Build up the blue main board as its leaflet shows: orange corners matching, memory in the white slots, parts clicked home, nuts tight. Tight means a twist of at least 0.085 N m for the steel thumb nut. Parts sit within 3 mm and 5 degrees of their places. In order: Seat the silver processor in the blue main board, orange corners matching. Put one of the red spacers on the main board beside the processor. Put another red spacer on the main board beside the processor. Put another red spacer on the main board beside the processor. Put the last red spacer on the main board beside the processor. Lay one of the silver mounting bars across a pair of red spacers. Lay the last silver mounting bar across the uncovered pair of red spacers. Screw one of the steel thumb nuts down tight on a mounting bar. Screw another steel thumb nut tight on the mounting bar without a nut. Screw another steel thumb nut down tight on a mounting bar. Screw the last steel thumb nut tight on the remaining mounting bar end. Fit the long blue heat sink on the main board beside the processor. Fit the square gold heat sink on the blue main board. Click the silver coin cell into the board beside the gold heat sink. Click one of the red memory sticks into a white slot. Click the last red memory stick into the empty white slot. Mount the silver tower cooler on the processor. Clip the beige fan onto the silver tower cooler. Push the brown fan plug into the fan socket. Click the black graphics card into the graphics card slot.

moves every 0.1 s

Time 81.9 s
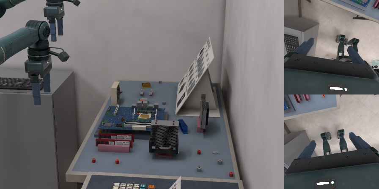C520 R420621577499600500496500400110e387577510 L412594685499600500497500400110e345565702

hold
R500498500 L500498500
R500491500e500491500 L500491500e500491500
R500482500e500482500 L500483500e500482500
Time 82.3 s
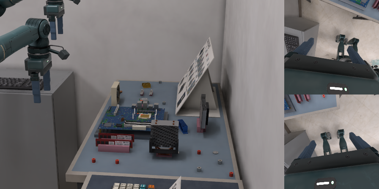C520 R420618577499600500496500400110e387576510 L412591685499600500497500400110e345563702

R500476500e500477500 L500476500e500477499
R500474500e500477501 L500474500e501477498
R500476500e500478501 L500476500e501478499
R500478500e500478500 L500477500e500478499
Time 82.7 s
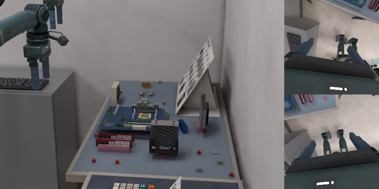C520 R420607577499600500496500400110e387566511 L412580685499600500497500400110e345554702

R500479500e500479500 L500479500e500479500
R500480500e500480500 L500480500e500480500
R500484500e501481499 L500485500e499482502
R500492500e501487498 L500492500e499487503
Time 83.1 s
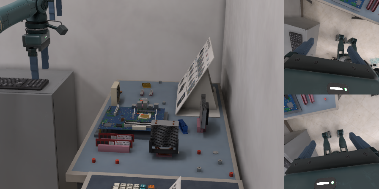C520 R420599577499600500496500400110e387558511 L412573685499600500497500400110e345545702

hold
hold
hold
hold
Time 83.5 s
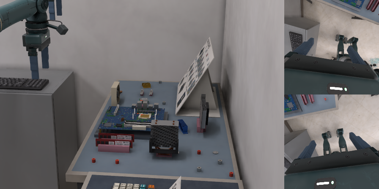C520 R420600577499600500496500400110e388556510 L412573685499600500497500400110e344544703

hold
B502502501
B507505503
B512510505
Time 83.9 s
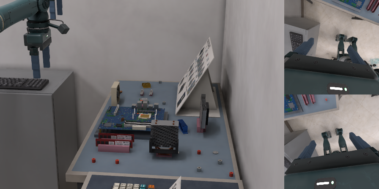C520 R421599579499600500496500400110e389556511 L413572687499600500497500400110e345544703

B518515507
B524520509
B528523511
B532526513
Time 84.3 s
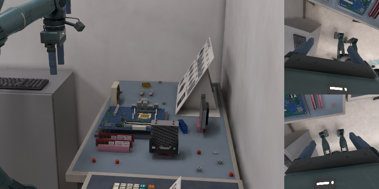C520 R433600590499600500499500400110e401556521 L421572698499600500500500400110e352544711

B536530515
B539533516
B543536517
B545537518
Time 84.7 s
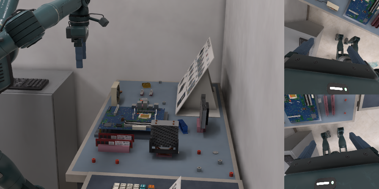C520 R450600610499600500504500400110e421556538 L434572717499600500505500400110e363544726

B545538519
B546539519
B547540519
B547539519
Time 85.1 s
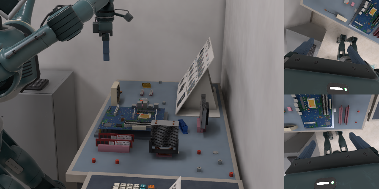C520 R470600634499600500510500400110e444556560 L447573740499600500511500401110e376544745

B544537518
B543536518
B540533516
B537531515
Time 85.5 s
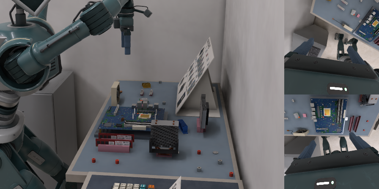C520 R486600656499600500515500401110e465556582 L458573761499600499516500401110e387544763

B532527513
B528524512
B525520510
B520516508
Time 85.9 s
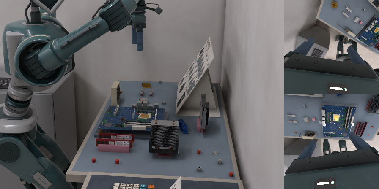C520 R496600671499600500518500402110e478556597 L464573775499600499519499402110e394544775

B514511505
B507506503
hold
hold
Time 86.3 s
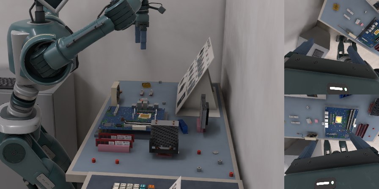C520 R498600674499600500519500402110e482556602 L465573778499600499520500402110e396544779

hold
hold
hold
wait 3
R499495496
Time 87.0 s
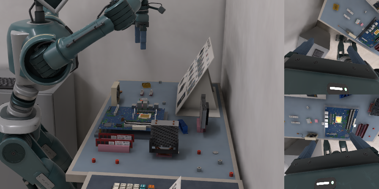C520 R498599674499600500519500402110e482556602 L465572778499600500520500402110e396544779

R498492489
R497498474
R496508459
R495515450
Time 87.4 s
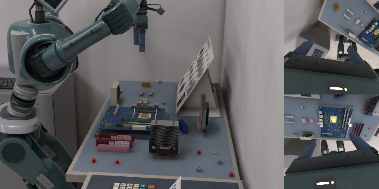C520 R496600661499600500519500402110e480558592 L465572778499600499520500402110e396544779

R494517448e487514450
R494518448e483515451
R494517448e481518453
R494517448e479521454
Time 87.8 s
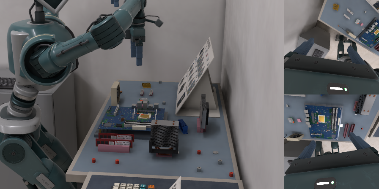C520 R494608639499600500519501402110e474565570 L465572778499600499520500402110e396544779

R494517448e476524456
R493517448e472525459
R494518448
R494518447
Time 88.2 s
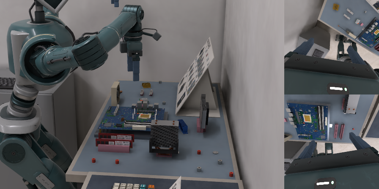C520 R491615616499600501519501402110e462576552 L465572778499600499520500402110e396544779

R494517448
R494517448
R494517449
R494517450
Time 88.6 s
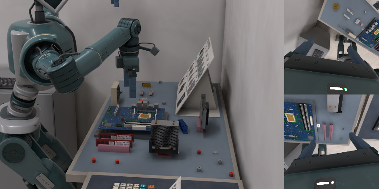C520 R489623594499600501519501402110e446589540 L465572778499600499520500402110e396544779

R495516456
R497514468
R498512482
R500507493
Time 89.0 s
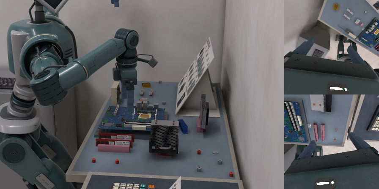C520 R487628583499600500519501402110e435597536 L465572778499600499520500402110e396544779

R500502498
hold
R500500500
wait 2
L499500501499499499500
L498499503498498497500
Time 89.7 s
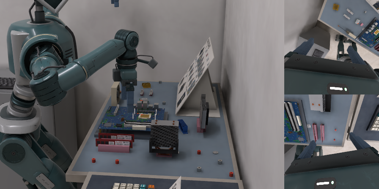C520 R487629582499600500519500402110e434597535 L465572778500600499520499402110e395544779

L497499505498498496500
L496499506497497495500e488505505
L496499507496497493500e485507506
L495499508495496492500e483511508
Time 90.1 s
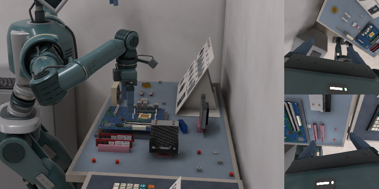C520 R487628582499600500519500402110e434597535 L464572780508600495524493403110e391546781

L495500509494496491500e482514509
L496500509493495489500e481516510
L496500508492495488500e480519511
L497500507491496488500e481522512
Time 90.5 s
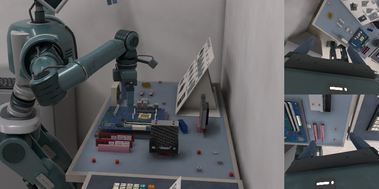C520 R487629582499600500519500402110e434597535 L462572784524596486528479406110e382553786

L499500506490496487500e483524512
L501500504489496486500e485528513
L503500502488497485500e486531513
L505499499487498485500
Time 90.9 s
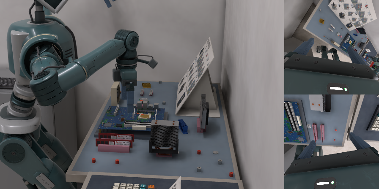C520 R487628582499600500519500402110e434597535 L462572785544586473527459413110e375565791

L508498495486499485500e495535513
L511496491485501485500e498535511
L513492486485502484500e503536511
L515489481485504484500e509537511
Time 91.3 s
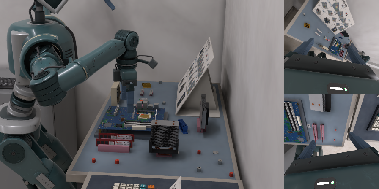C520 R487629582499600500519500402110e434597535 L467570782562565456514436424110e375581796

L515490475485506487500
L514496468484510491500e521530510
L511505462485513497500
L508518461489516505500e525521505
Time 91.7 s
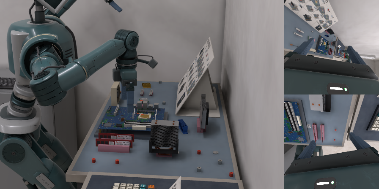C520 R487628582499600500519500402110e434597535 L473569768562545435495420440110e382593800

Re499499500 L504528462492517510500e525517504
Re500501500 L501534464494517513500e521511502
Re501503500 L496535467496516515500e517506501
L492535467497516516500e518506502
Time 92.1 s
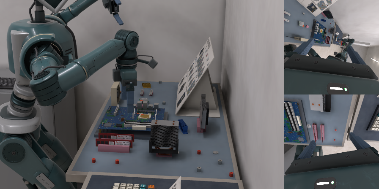C520 R487629582499600500519500402110e434598535 L473582753535546419496414449110e391598801

L490533469498516516500e518504501
Re499499500 L488531470499516516500e517501500
Re500501500 L491531472501515515500e520499499
L503536473506512513500e530501498
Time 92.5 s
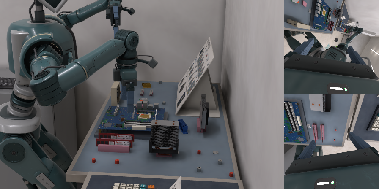C520 R487629582499600500519500402110e434598535 L469595740504550413505413450110e399599801

Re500500500 L520543472513508509500e542500495
L529547472518505506500e549497491
Re500501500 L530546474521504503500e548492488
L527542478523504501500e544489485
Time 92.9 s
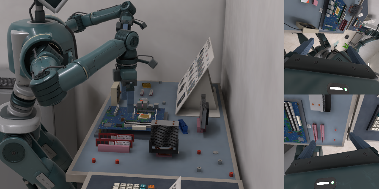C520 R487629582499600500519500402110e434598535 L479614728490568428508428431110e418598798

L525539481523504499500e541487483
L523535485523504498500e538484481
L521530489522504496500e531484482
L519526493521504495500e528483481
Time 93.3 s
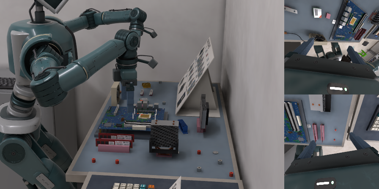C520 R487628582499600500519500402110e435598535 L489629722488589455501455411110e435591790

L518523495520503495500e525484481
L517518498519503494500e521485482
L515514500516503494500e517485483
L513511501514502495500e514487485
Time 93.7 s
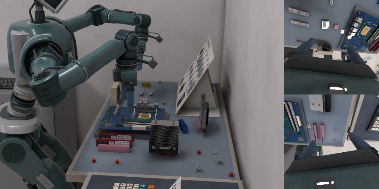C520 R487629582499600500519500402110e434598535 L496638721493598482494481402110e444585782

L512508502512502495500e512488486
L510506502510502496500
L507504501508501497500
L505502501505501497500
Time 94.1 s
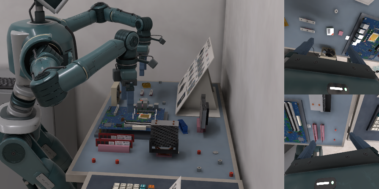C520 R487628582499600500519500402110e434598535 L500640722498600497491497400110e449581777

L503501501503501498500
hold
hold
L500500500500500500460
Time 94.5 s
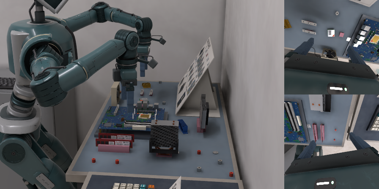C520 R487628582499600500519500402110e434598535 L501641722500600500490500400110e449581776

L500499500500498500460
L500501500500497500460
L500517500500493500460
L500536500500490500468
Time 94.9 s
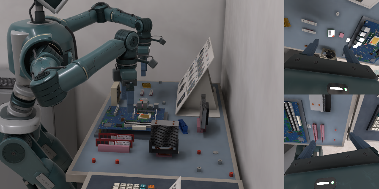C520 R487628582499600500519500402110e434598535 L501643722500600500496500400077e450582777

L500545500501489500500
L500544500501490500500
L500533500500493500500e504512498
L500521500
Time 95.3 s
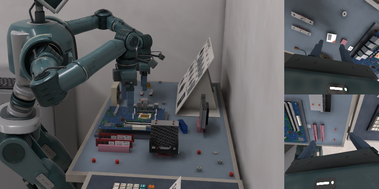C520 R487628582499600500519500402110e434598535 L501661722500600501510501400054e452589776

L500510500500499499500
hold
hold
hold
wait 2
